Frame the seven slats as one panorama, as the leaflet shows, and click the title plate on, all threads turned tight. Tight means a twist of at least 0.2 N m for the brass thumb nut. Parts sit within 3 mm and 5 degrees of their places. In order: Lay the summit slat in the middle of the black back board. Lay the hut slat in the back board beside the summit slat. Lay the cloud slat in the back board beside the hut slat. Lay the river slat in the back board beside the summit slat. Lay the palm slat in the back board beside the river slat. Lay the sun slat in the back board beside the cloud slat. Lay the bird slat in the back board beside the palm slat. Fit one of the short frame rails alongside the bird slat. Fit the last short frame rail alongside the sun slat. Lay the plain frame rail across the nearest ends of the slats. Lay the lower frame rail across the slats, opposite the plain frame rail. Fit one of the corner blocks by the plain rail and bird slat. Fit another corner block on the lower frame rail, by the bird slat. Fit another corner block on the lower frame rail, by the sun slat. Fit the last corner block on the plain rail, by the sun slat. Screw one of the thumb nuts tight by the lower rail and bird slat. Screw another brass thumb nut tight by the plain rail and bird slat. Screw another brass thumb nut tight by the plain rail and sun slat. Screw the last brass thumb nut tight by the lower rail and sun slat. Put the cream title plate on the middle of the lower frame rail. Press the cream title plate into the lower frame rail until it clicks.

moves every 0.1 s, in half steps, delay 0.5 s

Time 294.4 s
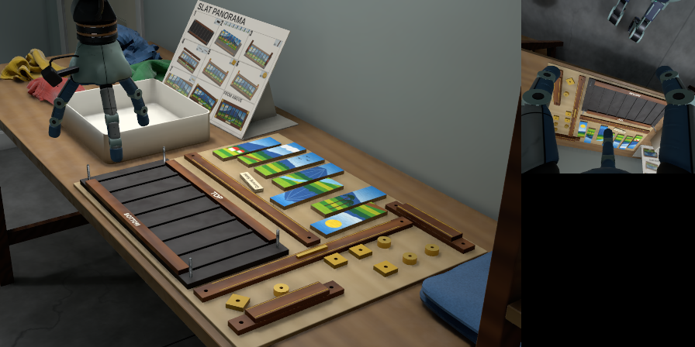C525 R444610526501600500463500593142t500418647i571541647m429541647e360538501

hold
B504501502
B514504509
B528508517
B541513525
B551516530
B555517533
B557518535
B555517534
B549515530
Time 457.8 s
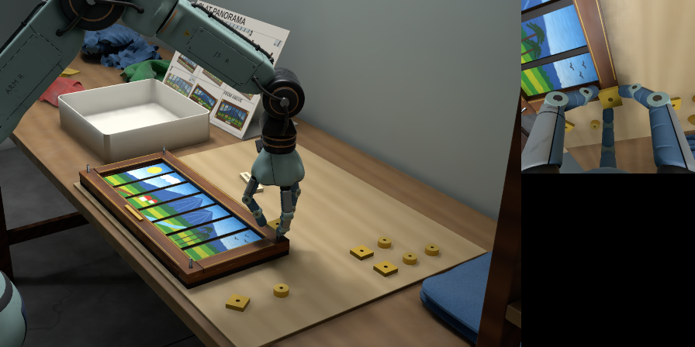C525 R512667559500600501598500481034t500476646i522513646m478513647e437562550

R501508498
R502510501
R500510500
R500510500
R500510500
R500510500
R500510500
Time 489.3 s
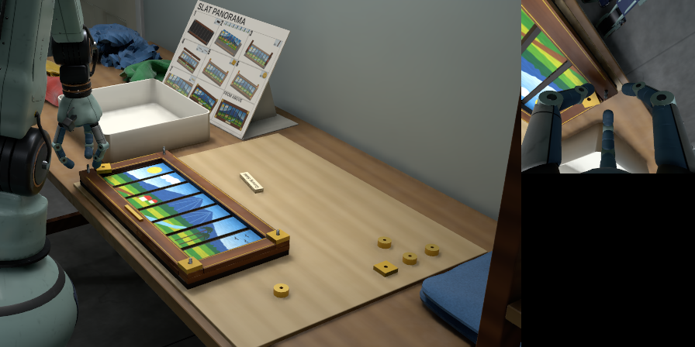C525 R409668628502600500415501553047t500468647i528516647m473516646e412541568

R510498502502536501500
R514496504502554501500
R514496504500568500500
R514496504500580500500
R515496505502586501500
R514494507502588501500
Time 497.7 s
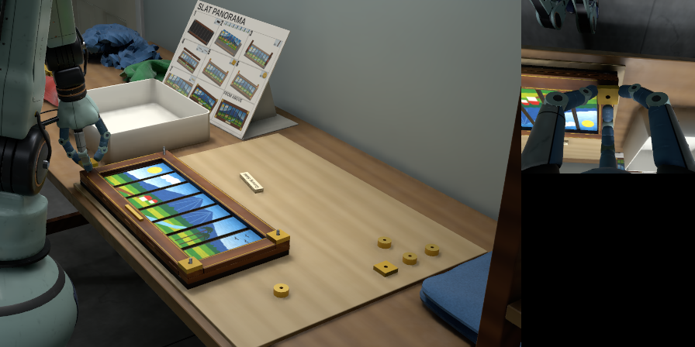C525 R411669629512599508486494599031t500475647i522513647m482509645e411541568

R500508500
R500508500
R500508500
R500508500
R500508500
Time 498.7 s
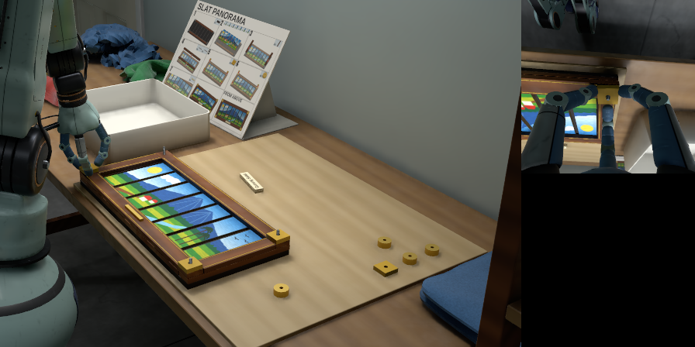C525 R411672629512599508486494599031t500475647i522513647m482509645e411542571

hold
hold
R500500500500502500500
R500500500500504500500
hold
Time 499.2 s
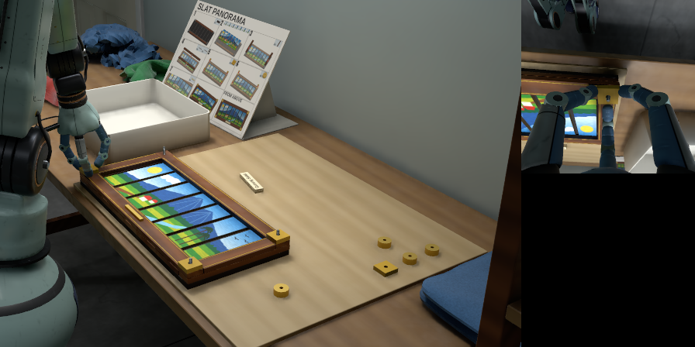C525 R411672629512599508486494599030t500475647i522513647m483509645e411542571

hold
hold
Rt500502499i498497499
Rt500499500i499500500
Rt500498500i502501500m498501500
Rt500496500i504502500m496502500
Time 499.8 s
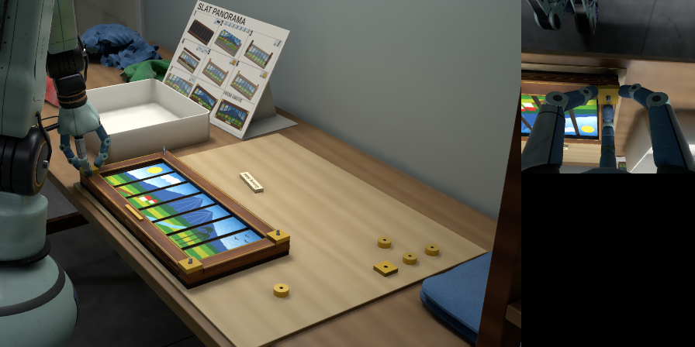C525 R411672629512599508488494599030t500475646i522513647m483509644e411542571

Rt500494500i506502500m493504501
Rt500494500m492505502
Ri502501500m493504502
Rt500497500
hold
Rm498501500
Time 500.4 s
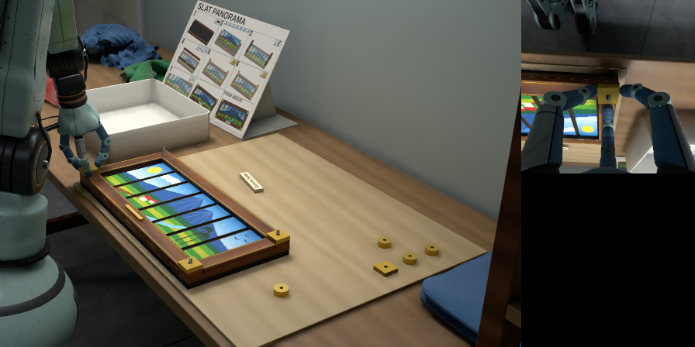C525 R411672629512599508488494599036t500472646i524515647m481510644e411542571

Rt500501500
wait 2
R500488500t500501500
R500476500
R500458500
R505442498
R524444487500502500500
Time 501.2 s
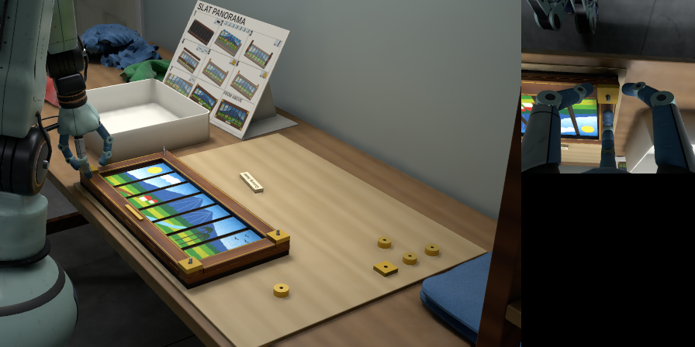C525 R411672629512599508488494599048t500467646i527516647m473515646e411542571

R549456472
R578476457499504502500
R598492447497506501500
R608498441497506501500
R609500439497506501500
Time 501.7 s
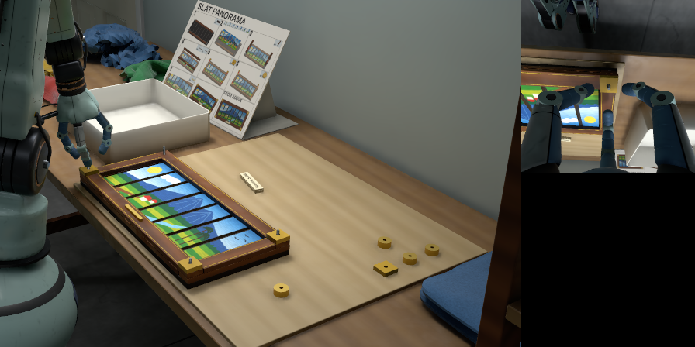C525 R411663629512599508488494599047t500468646i527516647m473515646e411540563

R610500437497506501500
R611500440497506501500
R612500441497508501500
R611500440497508501500
R611500440497508501500
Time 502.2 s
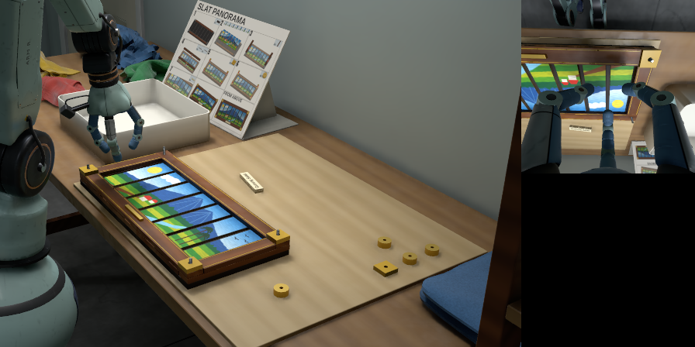C525 R433657617511599507492494599047t500468646i527516647m473515646e408538549

R613500439497508501500
R613500439497508501500
R613500439497508501500
R612502441496508503500
R613502439496510503500
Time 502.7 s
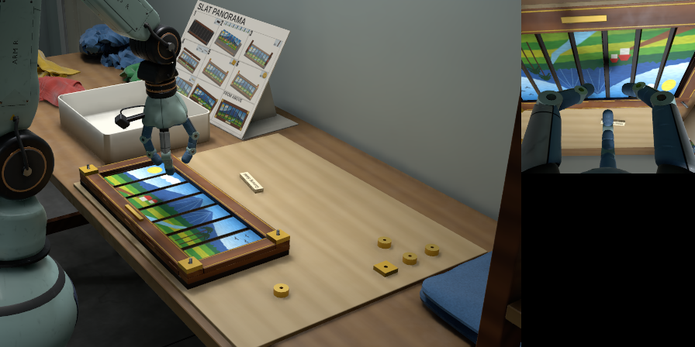C525 R463657601508600505498495600047t500468646i527516647m473515646e408538553

R613502439497510501500
R612502441497508501500
R613502439497508501500
R613502439497508501500
R612502441497506501500
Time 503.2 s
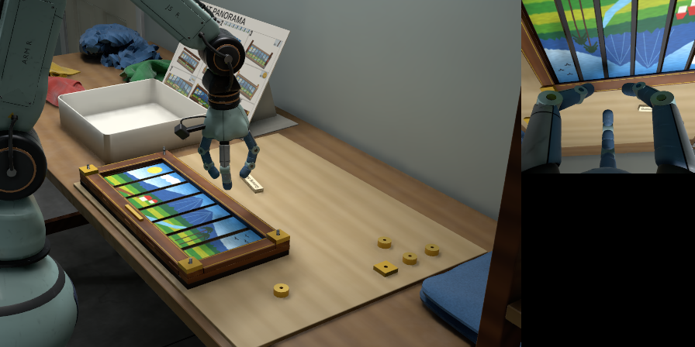C525 R493656584506600503506496600047t500468646i527516647m473515646e423542560

R613502439497506501500
R613500439499506502500
R611502440499506502500
R604506443498506499500
R596516448498504499500
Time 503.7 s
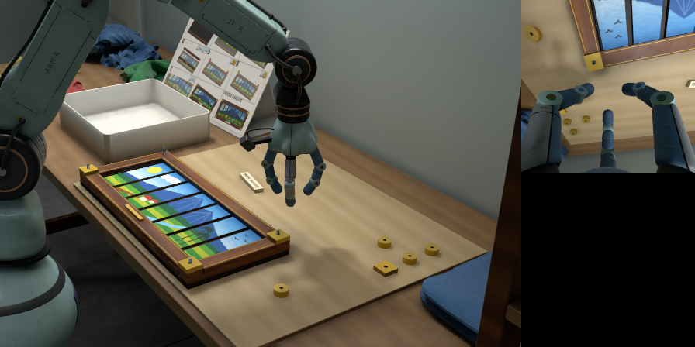C525 R523656567503600501514498599047t500468646i527516647m473515646e445552560

R566540465
R535566481
R514568493499502497500
R503556499
R499532502
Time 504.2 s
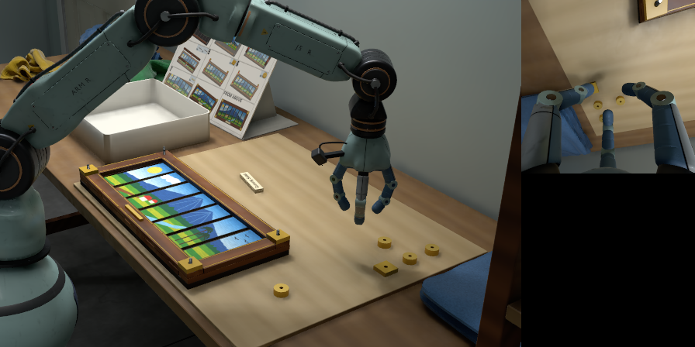C525 R553657551500600500519500598047t500468646i527516647m473515646e468571553

hold
R500500500
hold
hold
hold
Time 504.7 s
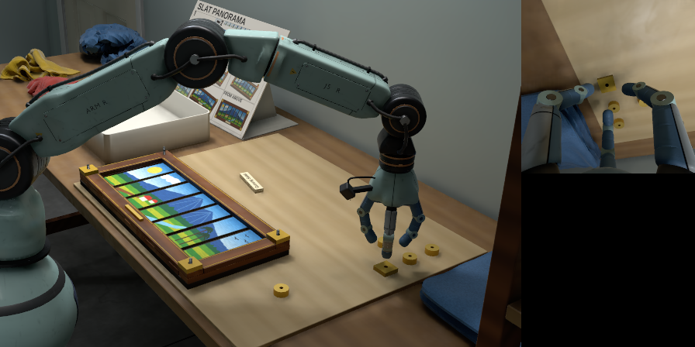C525 R562671545501600500520500598047t500468646i527516647m473515646e478585549

R501504494
R501508489502498501500
R502516492
R502524496
R502530501
R499532502
R499528502
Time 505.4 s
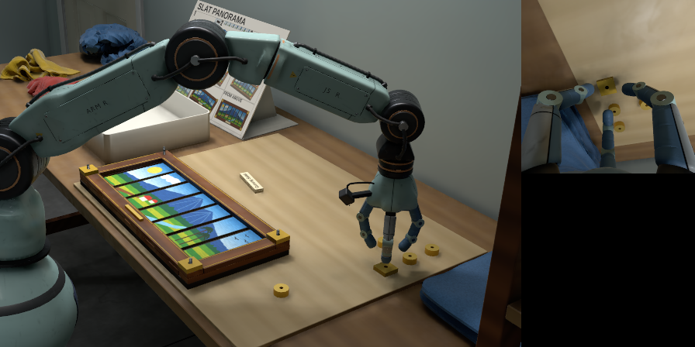C525 R563672545501600500520500598047t500468646i527516647m473515646e478585549

R500518500
hold
hold
hold
hold
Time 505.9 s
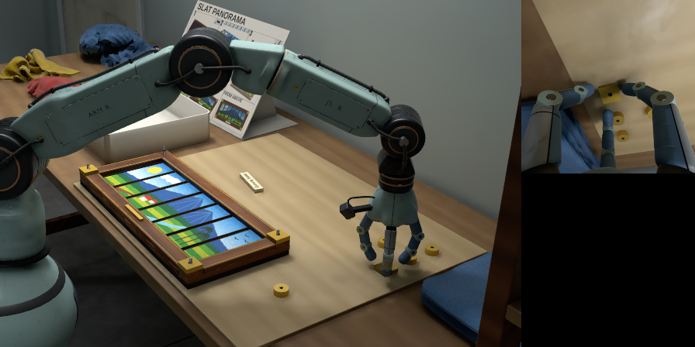C525 R563679544500600500519499598047t500468646i527516647m473515646e480588549

hold
Rt500504500i496497500m504498500
hold
Rt500504500i495497500
Rt500504500i495497500m504498500
Rt500504500i495497500m504498500
Rt500504500i495497500
R501504498t500501500i498499499m501499500
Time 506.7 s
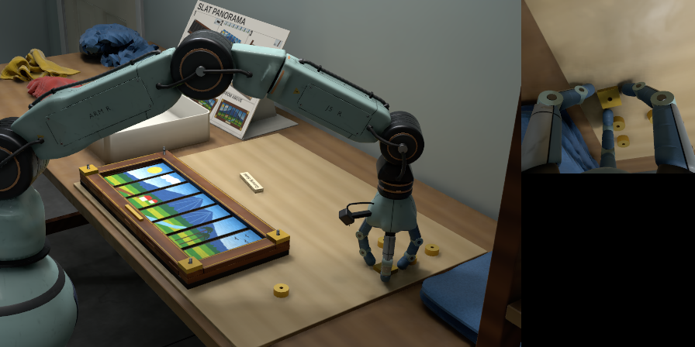C525 R563681544500600501519499598045t500470646i527515647m474515646e480589549

R501504498t500504498i494496497m505497498
Rt500506498i491495496m508495497
Rt500506498
Rm507495497
hold
hold
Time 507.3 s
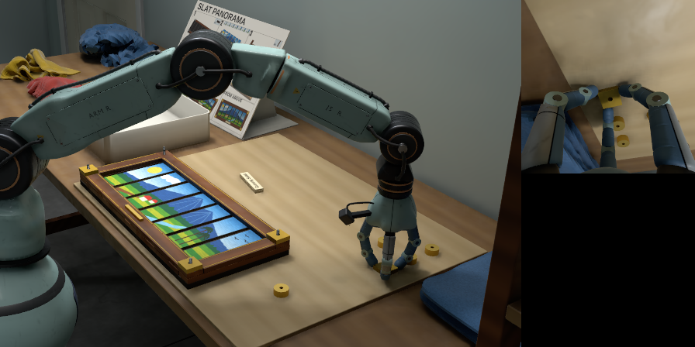C525 R563681544500600501519499598036t500474647i523513647m478513647e480589549

R500498500
R500494500
R500486500
R500478500
R500460500
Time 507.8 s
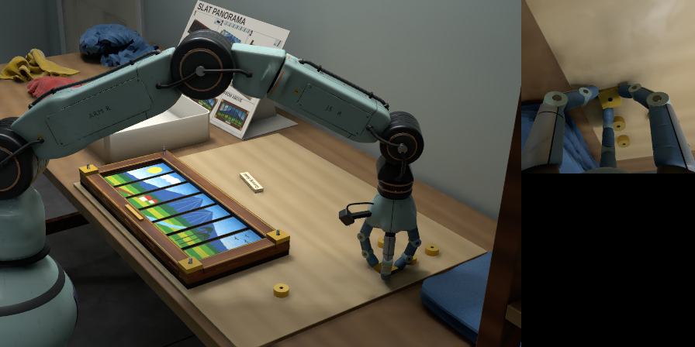C525 R563681544501600500519499598034t500475646i522513646m479513646e480589549

R500442500
R496422503
R491414509500498500500
R471434528500492500500
R450464549499486502500
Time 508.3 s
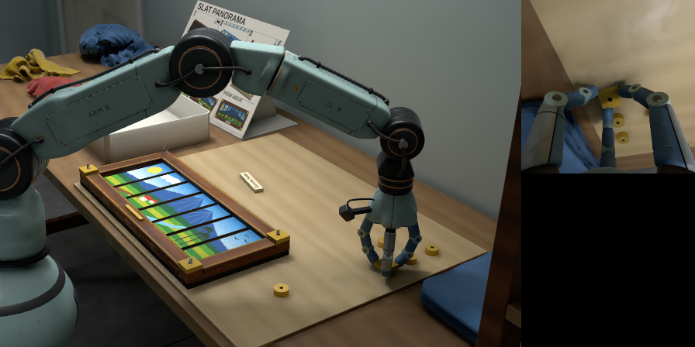C525 R563678544501600500519499598034t500475646i522513646m478512646e480588549

R432484568499478502500
R420494579500474500500
R413500585500470500500
R413500585499466502500i493495497
R414500583501464503500
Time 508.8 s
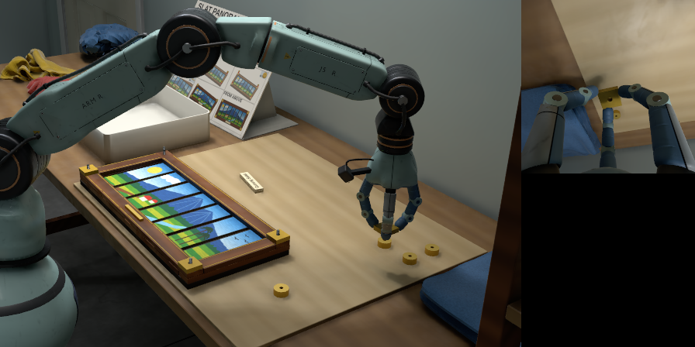C525 R560660547501600500517499599034t500475646i522513646m478512646e474578550

R414500583502464501500
R414500583500462500500
R416500584499460502500
R416500584501460503500
R416500584501460503500
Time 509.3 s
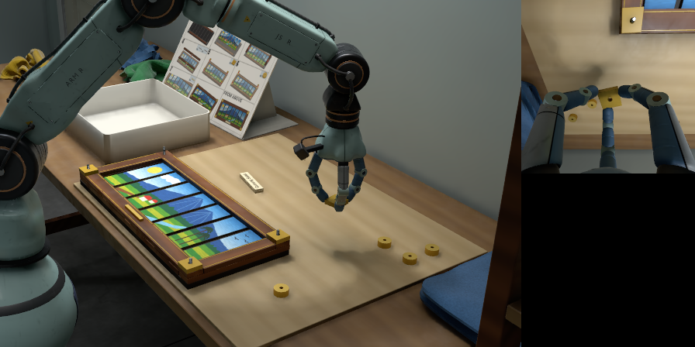C525 R539658568501600500491500600034t500475646i522513646m478512646e458562560

R414500583502458501500
R414500583502458501500
R415500586499458502500
R416500584499460502500
R416500584501460503500
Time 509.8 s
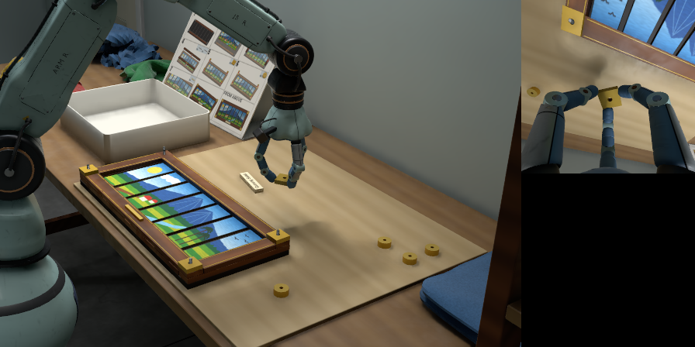C525 R515658591501600500456501590034t500475646i522512646m478512646e443552567

R416500584502460501500
R416500584502462501500
R416500584501464503500i494495497
R416500584501466503500
R416500584502468501500
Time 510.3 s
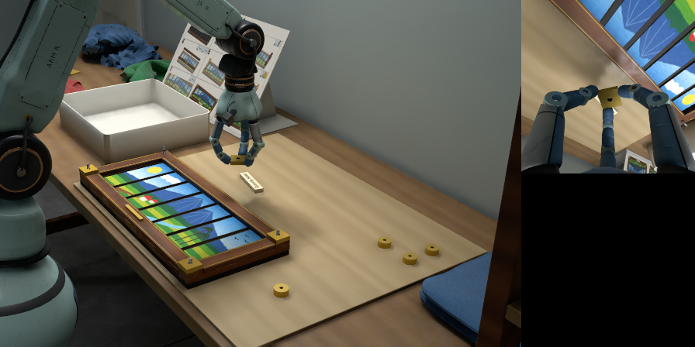C525 R492658614501600499425501566034t500475646i522512646m478512646e432548571

R420500579502474501500
R427502574500478500500
R444502557499482502500
R459500540501488503500
R479500521
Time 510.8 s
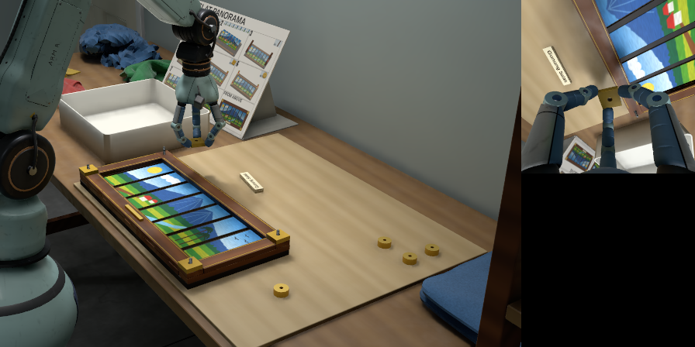C525 R469658637501600500407501536034t500475646i522512646m478512646e427548577

hold
hold
hold
hold
R504516497501498498500
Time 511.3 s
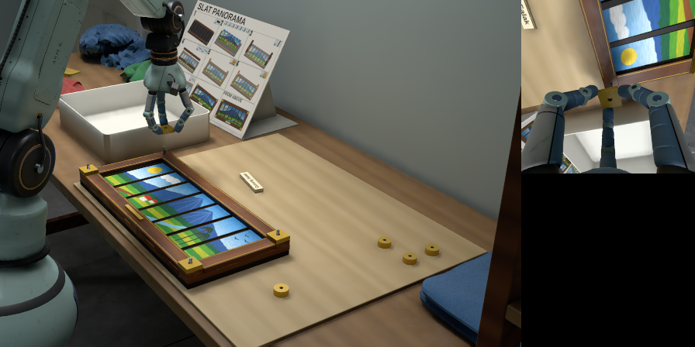C525 R451658654500600499402501517034t500475646i522512646m479512646e424550585

R504534495
R502540496500498500500
R501536498
R500524500t500507497i494496498m506495497
R500514500
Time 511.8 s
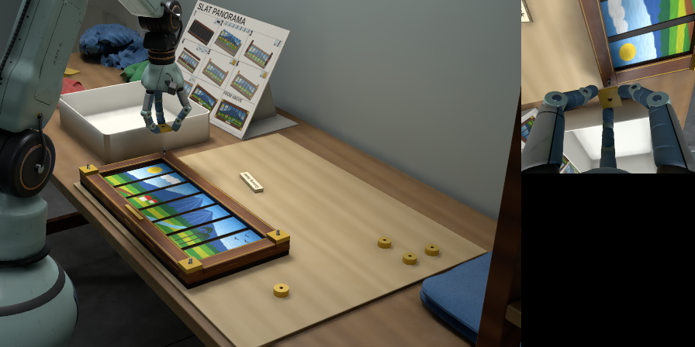C525 R450658655500600500401500517034t500475646i522512646m479512646e423550586

R500506500
hold
hold
hold
hold
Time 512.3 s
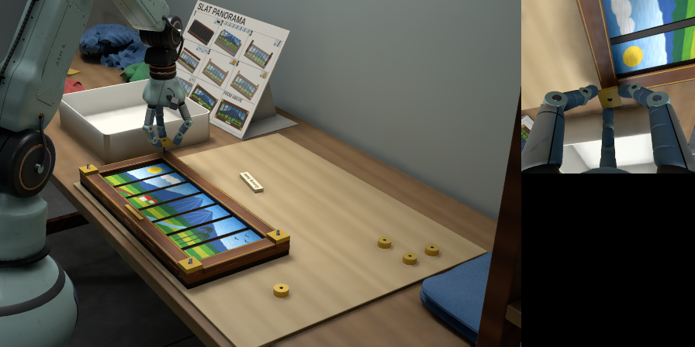C525 R451667655501600500401501516034t500475646i522512646m479512646e425552589

R500502500
R498506499
R498510499
R500510500
R500510500
R501510498
R500510500
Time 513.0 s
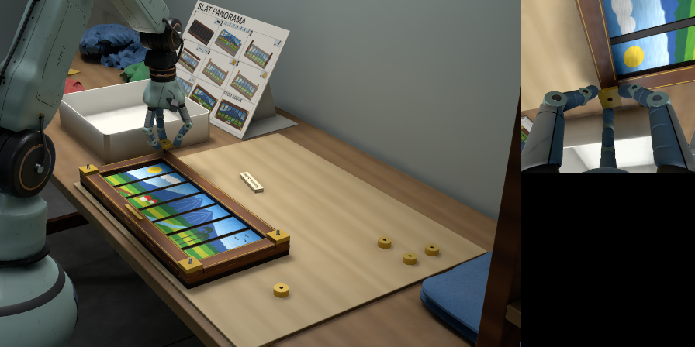C525 R451668655501600500401501516034t500475646i522512646m479512646e425553589

R500510500
R500510500
R500510500
R500506500
hold
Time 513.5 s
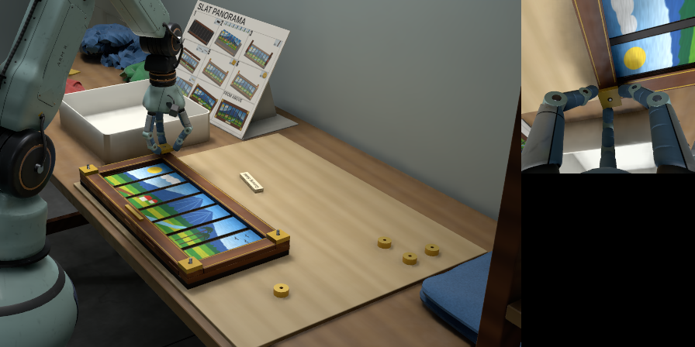C525 R451671654501600500401501516034t500475646i522513646m478512646e426553590

hold
Rt500503499i497497499m503497499
Rt500499500i500499500m501500500
Rt500498500i502501500m498501500
Rt500496500i504502500m496502500
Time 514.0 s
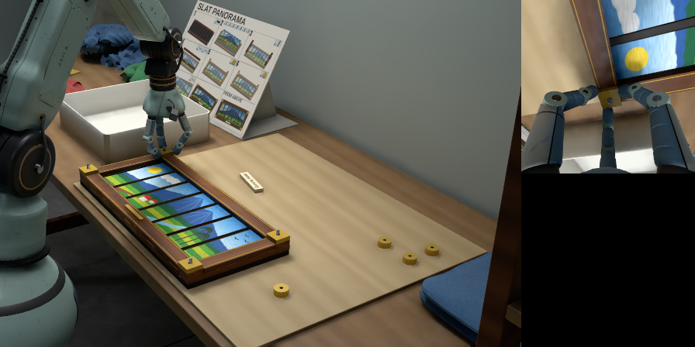C525 R450673655501600500401501516034t500475646i522513646m478512646e426554592

hold
R500502500i503502500
Rm499501500
hold
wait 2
R500490500i502502501
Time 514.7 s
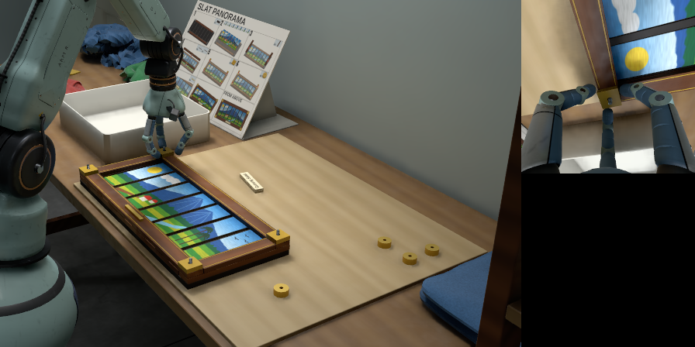C525 R450673655501600500401501516042t500470646i525514646m475514646e426554592

R500476500
R501456498m499501500
R503444495i500499500m500501500
R510444478500504500500t500503499i495497498m504498499
R521454455500508500500t500502500i497498500m502499500
R539472423500514500500t500502499i496498499m503498499
R550490400500518500500t500501501i500500501m500500501
R554498391500522500500t500502500i497499499m503498499
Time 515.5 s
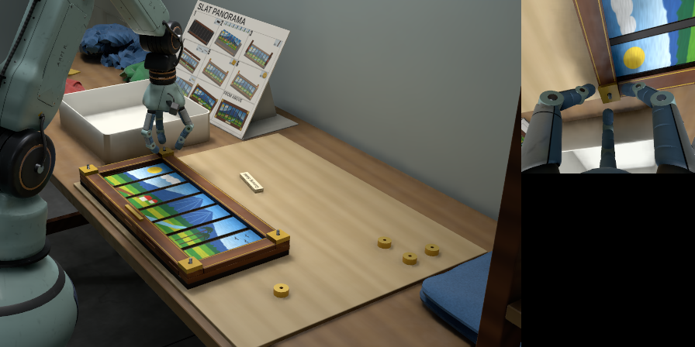C525 R451668654501600500401501516044t500470646i527516647m474515646e425552589

R555500389500524500500t500498501i501501501m499501501
R552500390497526501500t500500501m499500500
R554500391497528501500m499501501
R555500389498528499500t500501500
R555502389498530499500
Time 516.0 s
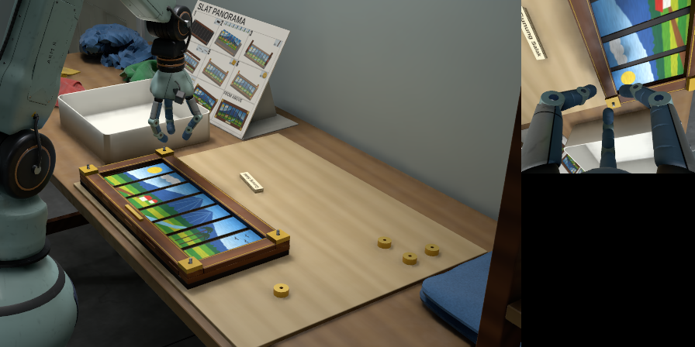C525 R458658639501600501403500525038t500472646i523513646m477514646e423546575

R556500387498530499500
R555500389498530499500
R557500390498532499500
R557500390498532499500
R558502388500530500500
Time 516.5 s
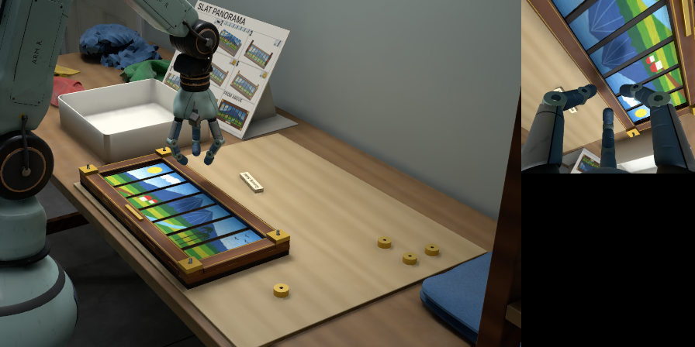C525 R473658609500600501412500548039t500473647i524514647m476514646e420542564

R558502388500530500500
R557500390498528499500
R557500390498526499500
R557500390498526499500
R558502388498524499500
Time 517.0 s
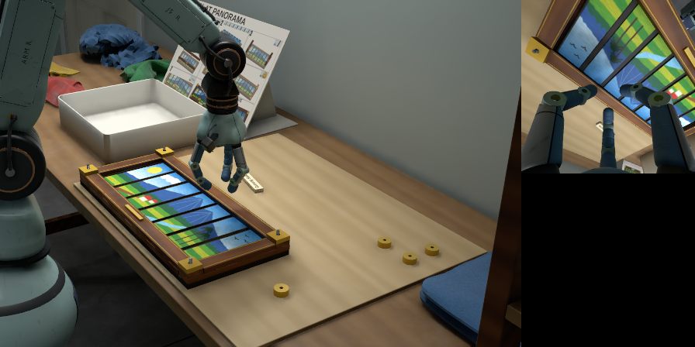C525 R488657578500600501430499571039t500473647i524514647m476514647e421541559

R554506395498520499500
R549514406498518499500
R536538433498512499500
R520562463
R509566486
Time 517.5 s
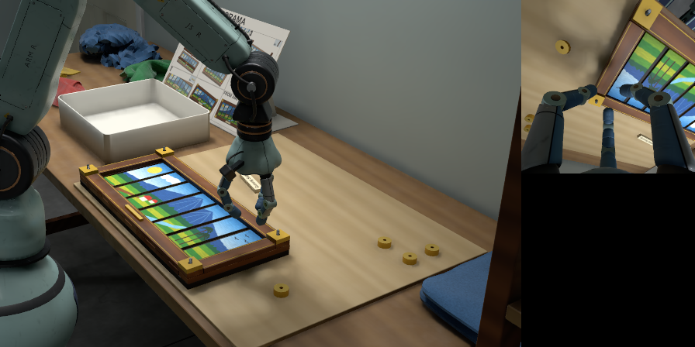C525 R503657547500600502451498587039t500473647i524514647m476514647e432545555

R502556496
R500532500
hold
hold
hold
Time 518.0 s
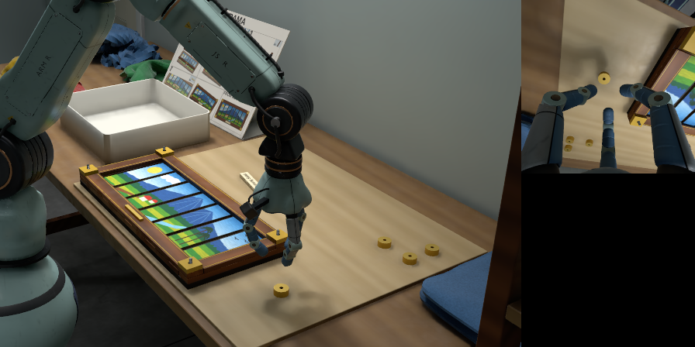C525 R514665526500600502462498593039t500473647i524514647m476514647e446552547

hold
R503504499498502499500
R504508495496502498500
R502516496
R501522498
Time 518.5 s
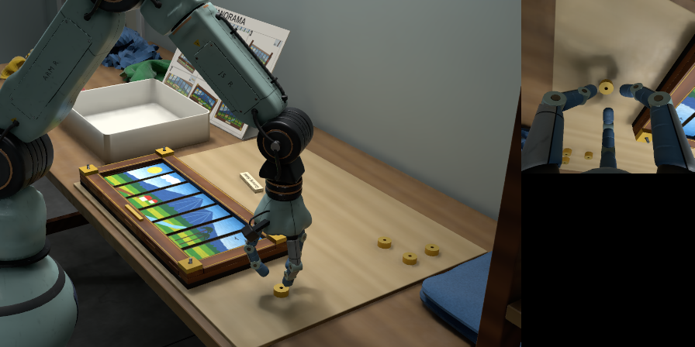C525 R514673526501600501462499593039t500473647i524514647m476514647e450554546

R500528500
R500530500
R500524500
R502516501
R500508500
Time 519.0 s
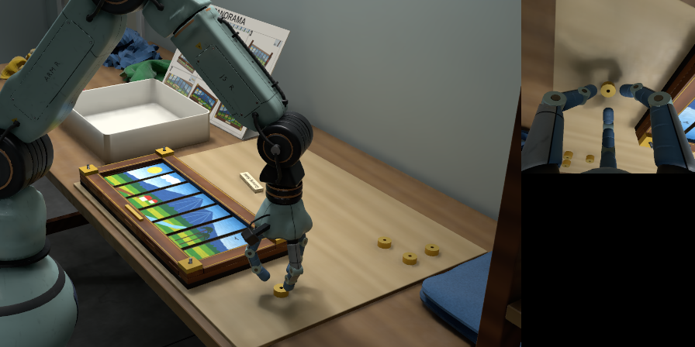C525 R515675525501600500463501593039t500473647i524514647m476514647e451555546

R500506500
hold
hold
hold
Rt500505500i496498500m504497500
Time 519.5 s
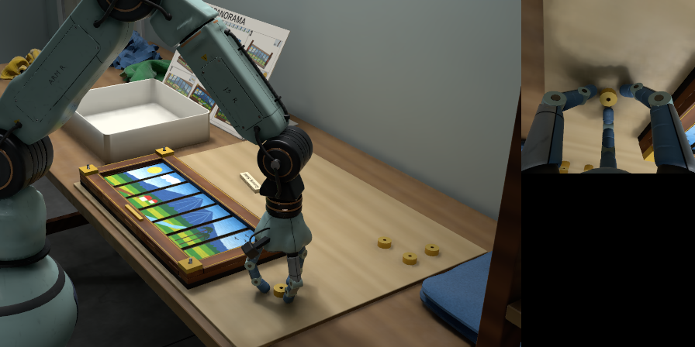C525 R515681525502600500463501593039t500473647i524514646m476514647e455557545

hold
Rt500505500
Rt500505500i496498500m504497500
Rt500505500i496498500m504498500
Rt500505500m504498500
Rt500505500i496498500m504498500
Rt500505500i496498500m504497500
Rt500502499i499499499m502499499
Rt500504498i495497498m506496497
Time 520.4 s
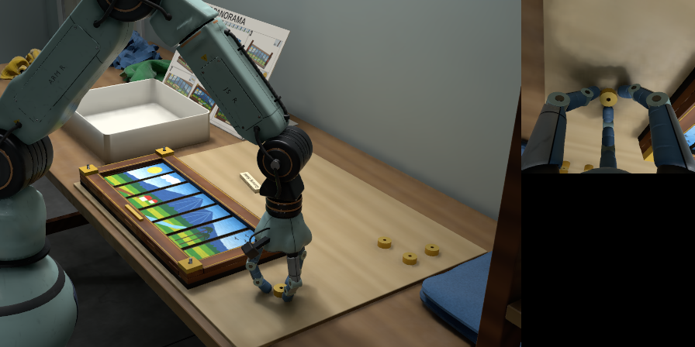C525 R515681525502600500463501593030t500478647i521512646m480512647e455557545

Rt500507496i492495496m509495495
Rt500507497m508495496
hold
hold
R500500500
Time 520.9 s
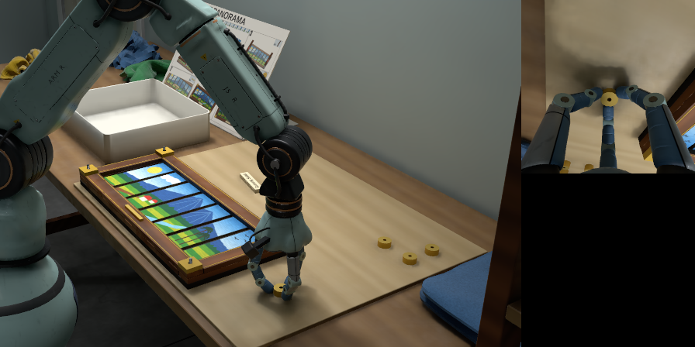C525 R515681525502600499463501593024t500482647i518511647m483510647e454557545

R500496500
R500488500
R500478500
R500460500
R500442500
R495422502500498500500
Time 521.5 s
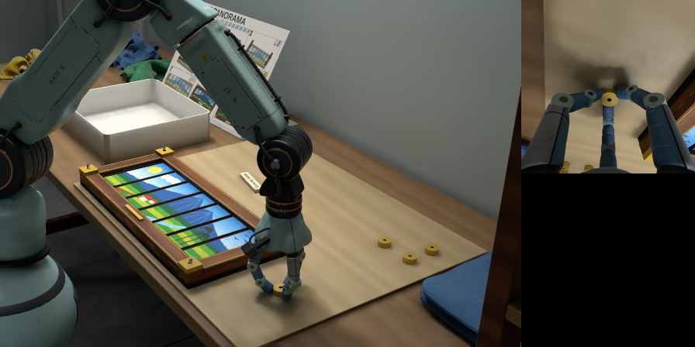C525 R515681525502600500463501593022t500482646i518510646m484510646e455557545

R486414502500496500500
R462434506499488502500
R432462512499476502500
R407486518500462500500
R389496520500452500500
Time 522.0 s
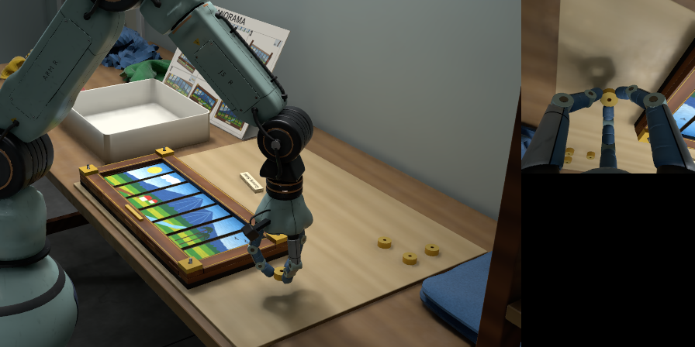C525 R515670525502600500463501593022t500482646i518510646m484510646e450554546

R388500522499450502500
R396502519501456503500
R418502514501468503500
R442500510499480502500
R471500506499490502500
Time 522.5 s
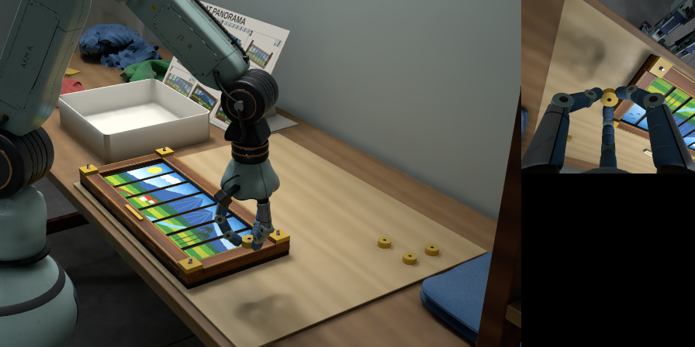C525 R498658528502600500443502582022t500482646i518510646m484510646e432544551

hold
hold
R500500500
Ri491496497
hold
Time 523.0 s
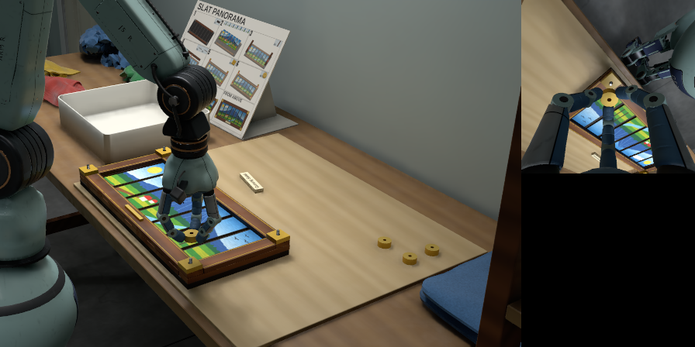C525 R476658532502600499421502561022t500482646i518510646m484510646e413539556

hold
R500518500
R500534500
R502538501
R502532501501502498500
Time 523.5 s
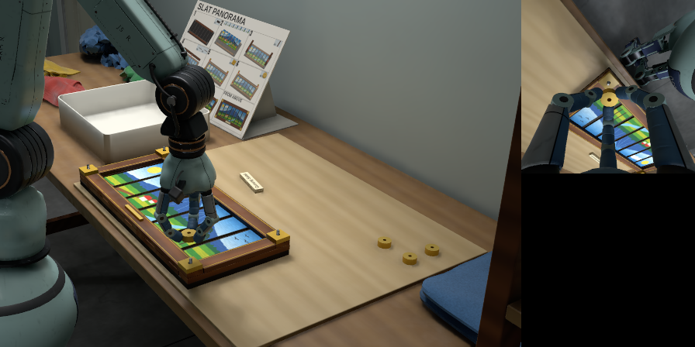C525 R475658533501600500420501560022t500482646i518510646m484510646e412539556

R500524500
R500514500
R500506500
hold
hold
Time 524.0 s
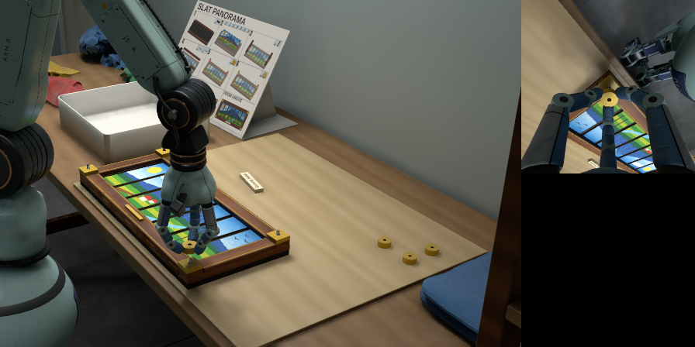C525 R475665533501600500420501560022t500482646i517511646m484509646e417540555

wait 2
R500502500
R500504500
R500506500
R500508500
R500508500
